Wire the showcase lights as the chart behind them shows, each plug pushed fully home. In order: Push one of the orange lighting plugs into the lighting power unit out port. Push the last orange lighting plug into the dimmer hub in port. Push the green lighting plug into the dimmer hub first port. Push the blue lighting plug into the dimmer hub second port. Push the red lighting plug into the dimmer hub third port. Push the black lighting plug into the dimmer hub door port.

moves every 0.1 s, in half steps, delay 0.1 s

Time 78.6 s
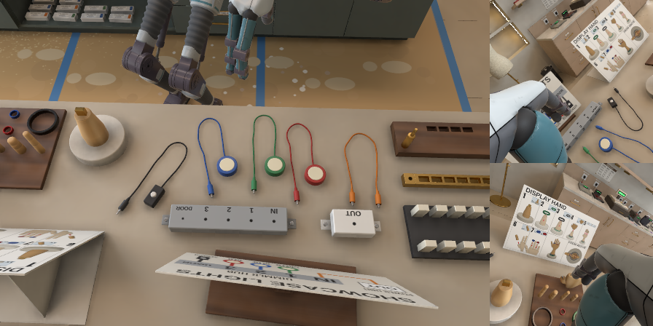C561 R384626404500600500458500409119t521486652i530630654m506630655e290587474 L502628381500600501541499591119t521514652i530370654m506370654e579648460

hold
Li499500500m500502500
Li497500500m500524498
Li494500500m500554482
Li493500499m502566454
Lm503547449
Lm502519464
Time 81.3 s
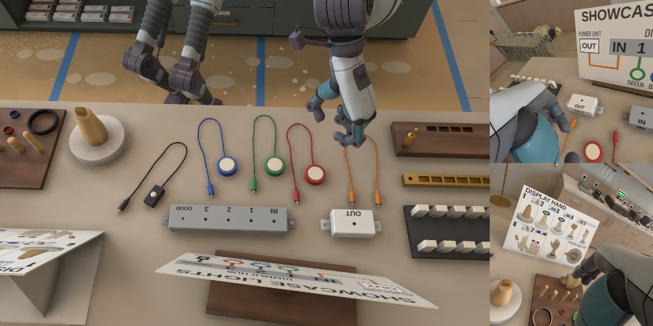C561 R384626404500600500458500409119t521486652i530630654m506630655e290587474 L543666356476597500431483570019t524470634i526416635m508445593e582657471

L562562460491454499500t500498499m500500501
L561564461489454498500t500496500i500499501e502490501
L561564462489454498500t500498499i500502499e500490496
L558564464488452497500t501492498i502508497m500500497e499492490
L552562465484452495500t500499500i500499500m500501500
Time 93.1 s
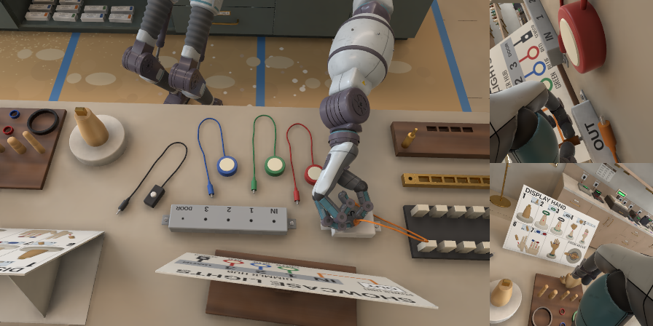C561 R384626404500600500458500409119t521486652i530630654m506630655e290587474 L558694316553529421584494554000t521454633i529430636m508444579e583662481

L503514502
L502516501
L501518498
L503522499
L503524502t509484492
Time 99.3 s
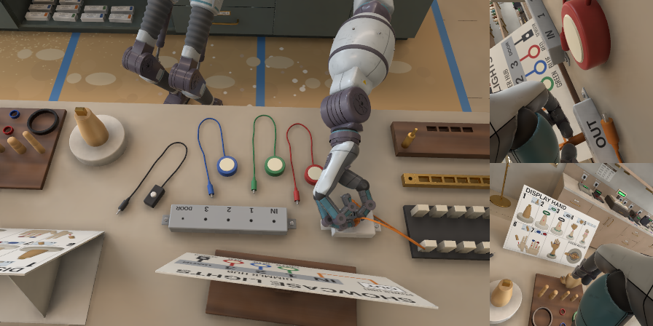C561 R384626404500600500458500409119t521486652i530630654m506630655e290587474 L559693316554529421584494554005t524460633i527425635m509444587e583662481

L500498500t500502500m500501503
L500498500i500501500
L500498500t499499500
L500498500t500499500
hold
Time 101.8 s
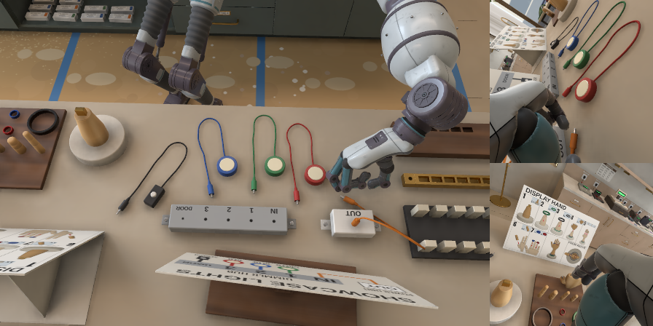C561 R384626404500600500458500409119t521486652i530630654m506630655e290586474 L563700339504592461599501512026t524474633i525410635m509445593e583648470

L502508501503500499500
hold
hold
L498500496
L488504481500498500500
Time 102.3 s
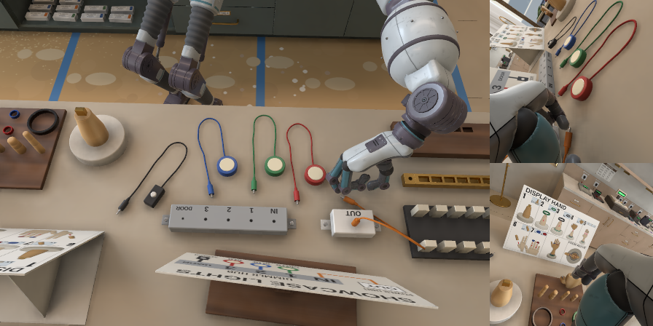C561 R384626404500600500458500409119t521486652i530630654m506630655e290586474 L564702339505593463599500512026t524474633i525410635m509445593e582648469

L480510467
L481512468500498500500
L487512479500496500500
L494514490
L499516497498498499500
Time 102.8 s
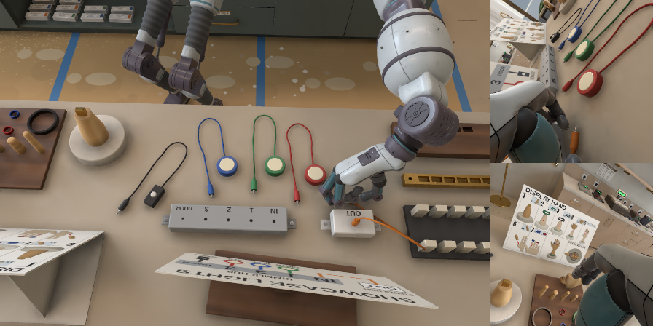C561 R384626404500600500458500409119t521486652i530630654m506630655e290586474 L560705333505593464599500515026t524474633i525410635m509445593e581646463

L500514500
L499510502
hold
L502508501i500499501
hold
Li500498501
Lt500498500i500500501
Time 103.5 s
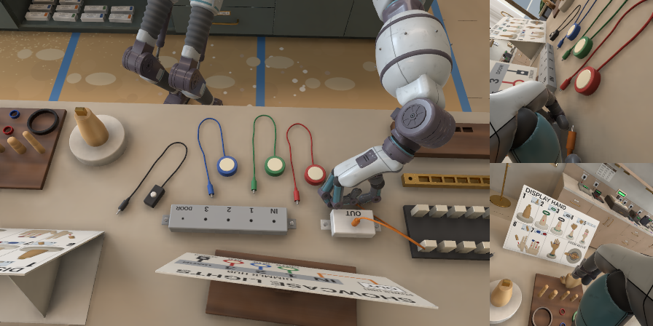C561 R384626404500600500458500409119t521486652i530630654m506630655e290586474 L560707333505593463599500515025t524474633i525411634m509445593e581646463

Lt500495500i500504501
hold
Lt500496500i500504501
Li500505500
Li501505500
Lt500498500
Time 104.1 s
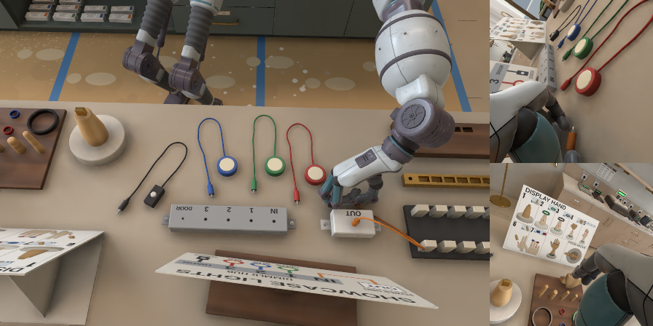C561 R384626404500600500458500409119t521486652i530630654m506630655e290586474 L559707332505593463599500515018t524468633i525414635m509445593e581646463

Lt500498500i500504501
Lt500497500i500504501
Lt500497500i500504501
Lt500497500i501504501
Li501504501
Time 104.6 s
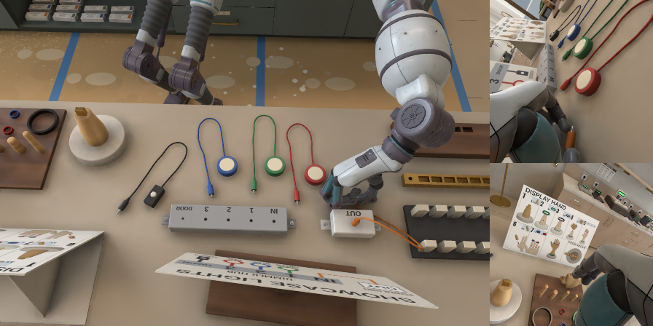C561 R384626404500600500458500409119t521486652i530630654m506630655e290586474 L559707333505593463599500515012t524465633i526419635m509445593e581646463

Lt500497500i501505501
L504510500t500500499i500501500
Lt500497498i500504498m500500497
Lt501493496i501507496m500501496
Lt501492496
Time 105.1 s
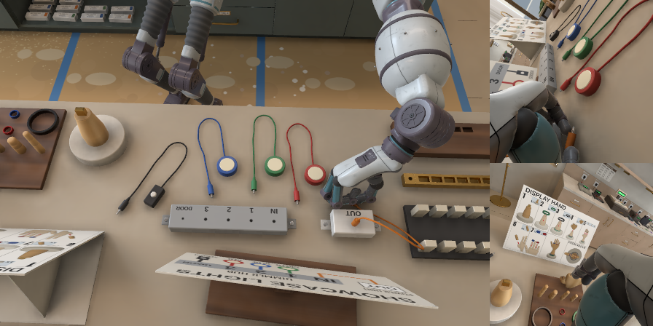C561 R384626404500600500458500409119t521486652i530630654m506630655e290586474 L559707333506593463599500515009t524463633i526422634m509445592e581646463

Lt501492498i501507499m500500496
Lm500500496
Lt500494499i501505500m500500496
Lt500493498i501506499m500500496
Lt501492497i501507499m500500496
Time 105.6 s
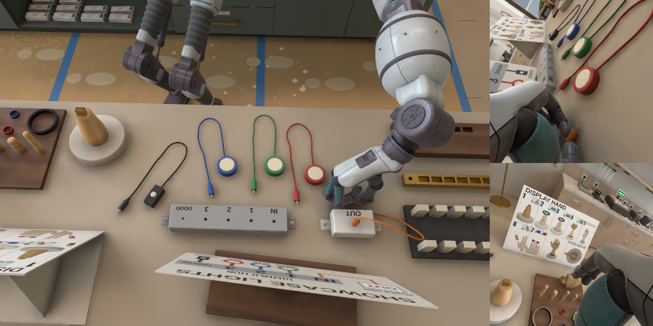C561 R384626404500600500458500409119t521486652i530630654m506630655e290586474 L560707333506593463599500515000t525457632i527428633m509446585e581646463

Lt501492497m500500496
Lt501491497i501507499m500500497
Li501507498m500499498
Lt502490496m500498498
hold
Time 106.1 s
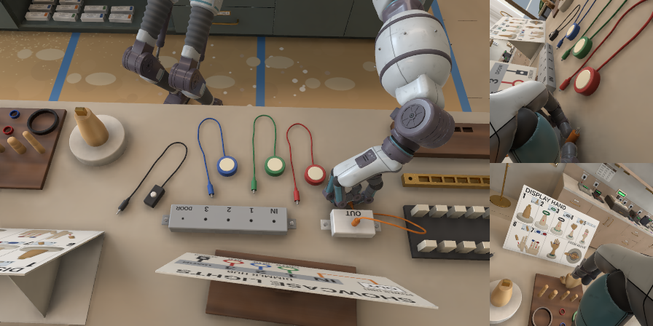C561 R384626404500600500458500409119t521486652i530630654m506630655e290586474 L559707333506593463599500515000t524457633i527429633m509445580e581646463

hold
L502504508e504498509
L503500518e507500520
L505494531503496499500
L506488538504488498500
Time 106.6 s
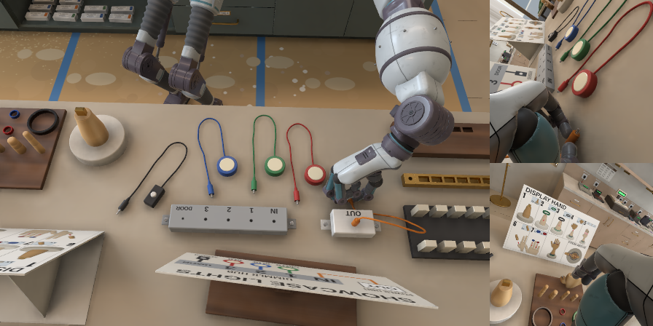C561 R384626404500600500458500409119t521486652i530630654m506630655e290587474 L560707335506593463599500516000t524457633i527429634m509444579e581646465

L507486536510472494500t502491496i501506498
L508492530516456493500t502492496
L506496522516446493500t502491496
L506496517514444492500t502490495i501507497e508484523
L507496516511444493500t503490495
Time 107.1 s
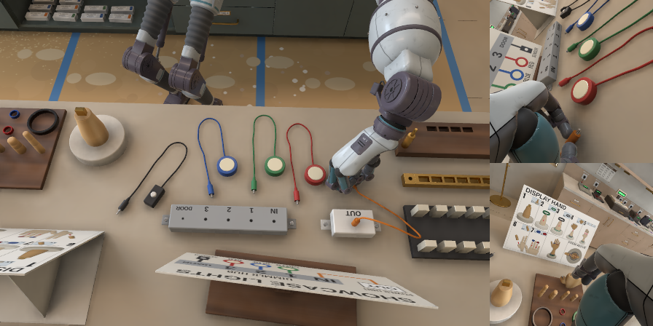C561 R384626404500600500458500409119t521486652i530630654m506630655e290587474 L562705344522595479587491549000t524456633i527429634m509444579e584647475

L507498516508444493500t503489495i502508497
L508498514504442493500
L507500511501442494500
L507502511499442495500
L506502513497442494500
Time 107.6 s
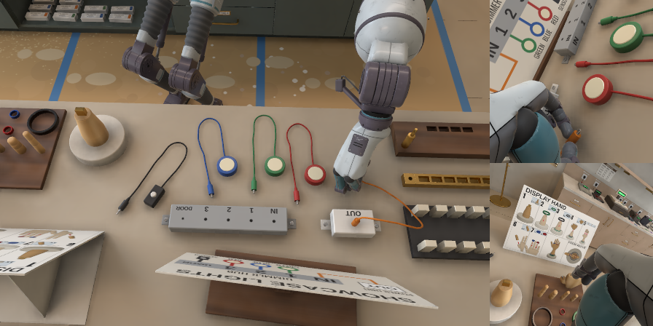C561 R384626404500600500458500409119t521486652i530630654m506630655e290587474 L565704348534594500549483585000t524456633i528429635m509444579e585644479

L506502513494442494500e501492505
L506502510490444494500e502492501
L504504509488444493500e501496498
L504506509485446494500e500500496
L503506506485454494500
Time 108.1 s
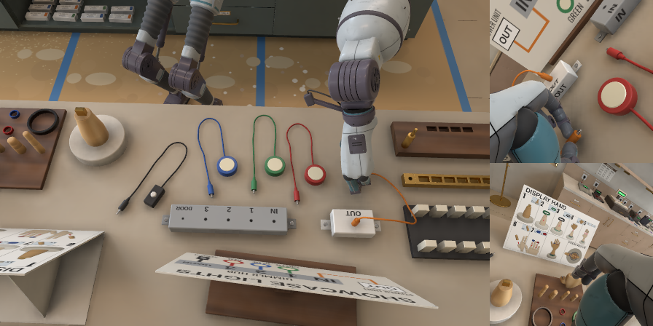C561 R384626404500600500458500409119t521486652i530630654m506630655e290587474 L567705352535593510498490599000t524456633i528429635m509444579e585643480

L501506505487464495500
L500506504490476497500
L501508503495486497500
Lt503491495i500507497
L500502500499498497500t503494497i499504499
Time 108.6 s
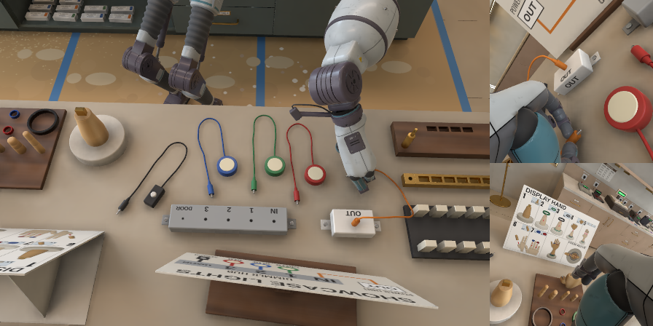C561 R384626404500600500458500409119t521486652i530630654m506630655e290587474 L567706353536593510473500596000t524456633i528429635m509444579e585644479

Lt502495497i499503499
L500500500500500500500
Lt501496498i500502499
L500502500t500499500i500501500
L500504500t500501500i500499500
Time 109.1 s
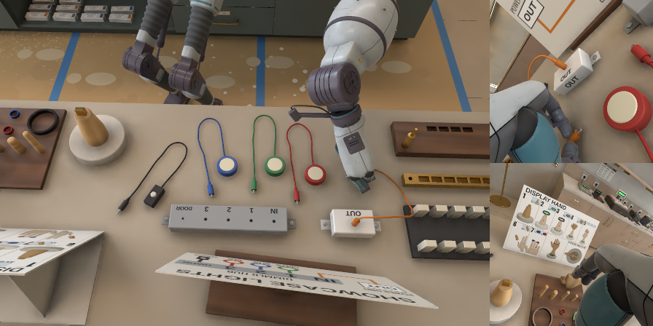C561 R384626404500600500458500409119t521486652i530630654m506630655e290587474 L567706353536593510472500596000t525456633i527429635m509444579e585644479

hold
L500504500501500503500t500501500i500499500
L502502501495500516500t501501500i500499500
L503502502491500532500t501503500i500497500
L505502503487500546500t500508500i499492500m500501504
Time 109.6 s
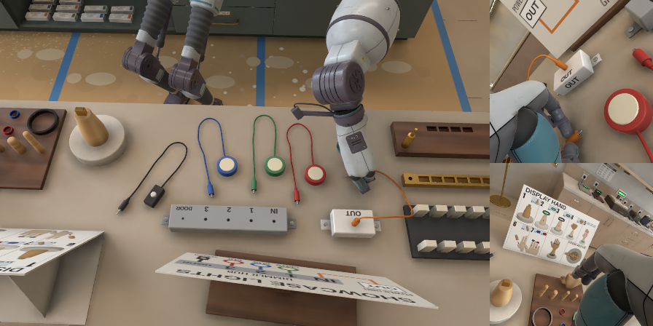C561 R384626404500600500458500409119t521486652i530630654m506630655e290587474 L567707353529595508472500596002t525458633i527428635m509444579e585644480

L504502500482500555500i498490501m500502509e507520557
L504502500480500558500t499504500i499494501m500502509
L505502503482500559500m500500508
L504504500483500553500t499499500m500500506
L504506500485500542500
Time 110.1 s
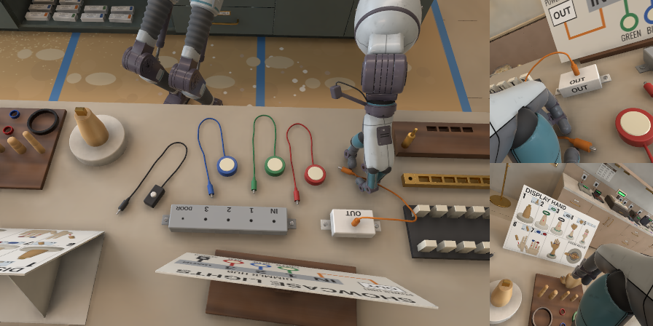C561 R384626404500600500458500409119t521486652i530630654m506630655e290587474 L566707353480598495472499596012t525465633i526419635m509446590e587651494

L503508499492500526500
L500510500i500501500
hold
hold
hold
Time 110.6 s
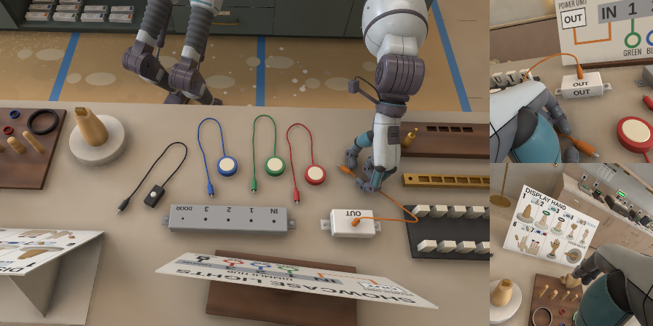C561 R384626404500600500458500409119t521486652i530630654m506630655e290587474 L565707352466593490472500596010t524464633i526419635m509446592e586655498

Lt500501501
hold
L500506500500506500500t500506502i499496500
L501500498500514500500t500509503i499493500
L496496500500524500500i499492500
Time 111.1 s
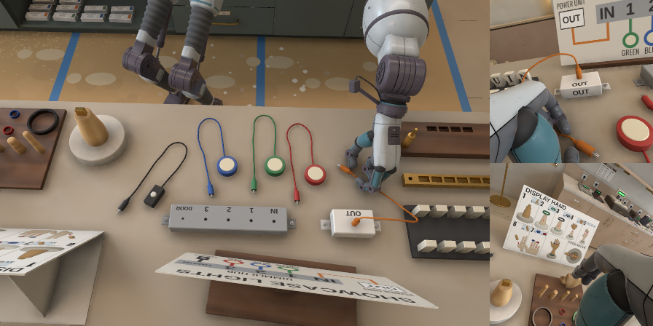C561 R384626404500600500458500409119t521486652i530630654m506630655e290587474 L565707352466593491475500597013t525465633i526418635m509446592e586655497

L489496503499534502500t499507501i499497500
L484500507499540502500
L482500508500540500500t499502499i500502500e497506477
L483500506500534500500t500498499e498500476
L486504504500522500500t500497499e498500483
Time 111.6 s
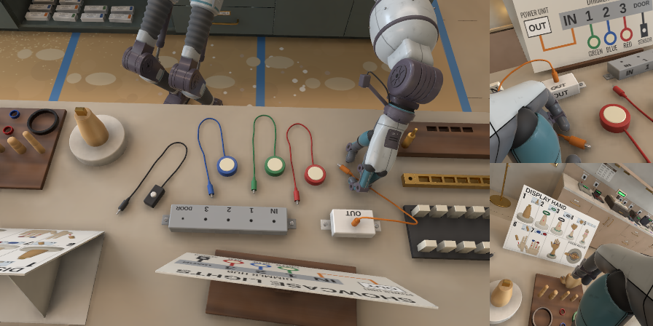C561 R384626404500600500458500409119t521486652i530630654m506630655e290587474 L562707354465593503507500600023t524474634i525413635m509446592e586658493

L494508503500512500500e499504495
L497508501t500498500e499502497
L500510500
L500510500t500500501
Lt500498500i500503499m500500499
Lt500497500m500501496
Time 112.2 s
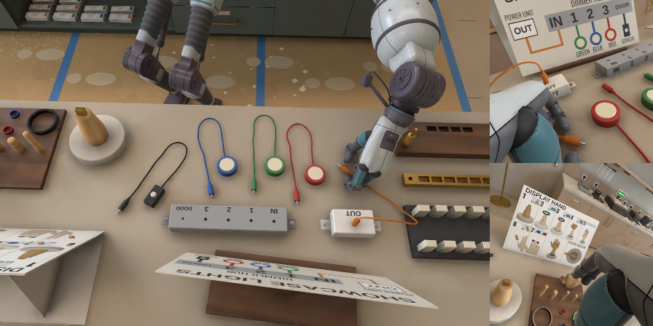C561 R384626404500600500458500409119t521486652i530630654m506630655e290587474 L561707355465594505515500599020t524470633i525414635m509446592e585658491

hold
Lt500495500i501505499m500500496
Lt500492499i501508498m500500496
Lt500490498i501509497m500500496
Lt500491498i501507498m500500496
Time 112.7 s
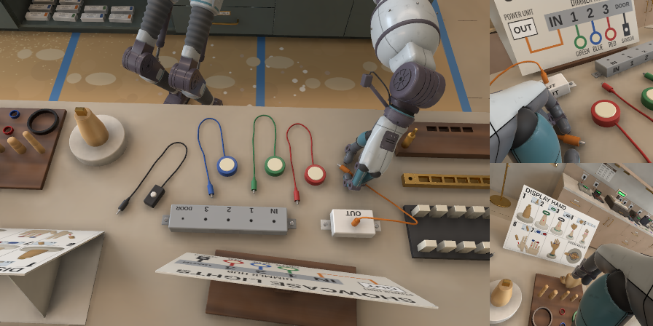C561 R384626404500600500458500409119t521486652i530630654m506630655e290587474 L560708355465593506515500599012t525466632i526421633m509446587e585658491

Lt500493499i501505499m500500496
Lt500495500i501504500m500500496
Lt500495500i501504500m500499497
Lt500495499i501505499m500499498
Lt500494499i501506499m500498498
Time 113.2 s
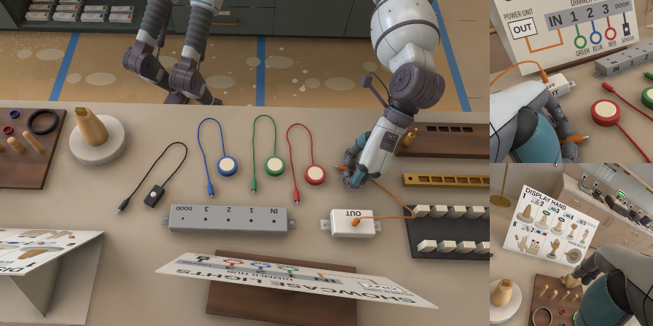C561 R384626404500600500458500409119t521486652i530630654m506630655e290587474 L560708355465593505515500599000t525457630i528428632m509446581e585658491

Lt500493498i501507498
hold
L498500499t500488495i501511495
L498490499t501487494i502512494
L495474497497502498500t501487495
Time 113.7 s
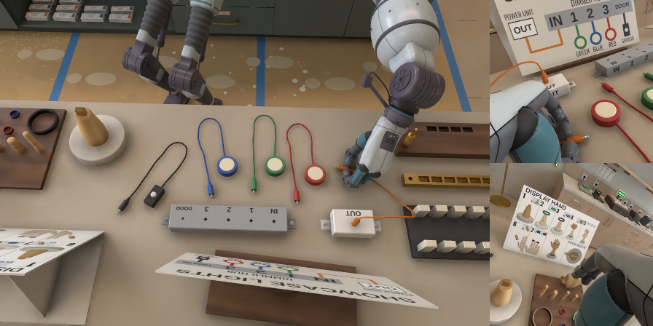C561 R384626404500600500458500409119t521486652i530630654m506630655e290587474 L560708355465593505515500599000t525456631i528429633m509444579e585658491

L491456492492506493500t500492497i501509496m500500499
L478444485483512486500t499495498i499506497
L464438475473520475500e501494498
L454440467465524468500e501490494
L446448462464524466500
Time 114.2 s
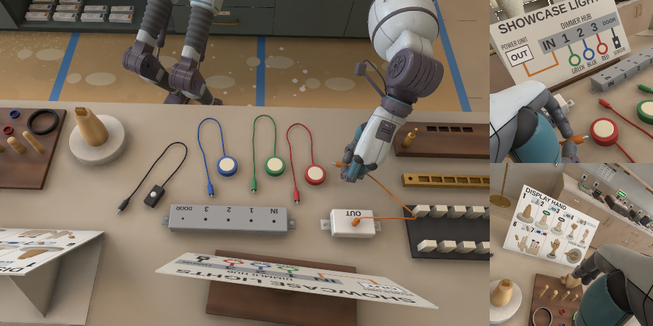C561 R384626404500600500458500409119t521486652i530630654m506630655e290587474 L556696351475597496525510596000t525456632i527429634m509444578e585658490

L442456460465524464500t501493497i502508497m500500501
L439462458466522462500i501507497
L439470458466522459500
L437476457466520459500
L436480459467518458500i501507496
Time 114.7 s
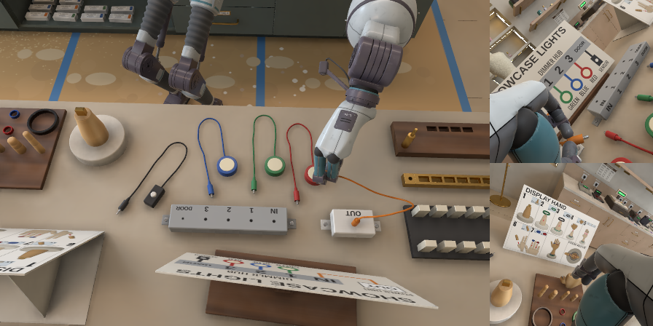C561 R384626404500600500458500409119t521486652i530630654m506630655e290587474 L542685339505594467552526582000t525456633i527430635m509444579e585655485

L436486459468518456500t501491496i502509495
L438492460469516454500t501489495i502510494
L440500461470514453500t501488494i502512493e493480457
L444508461469514450500t501486493i503513492
L447516465470512448500i503514492
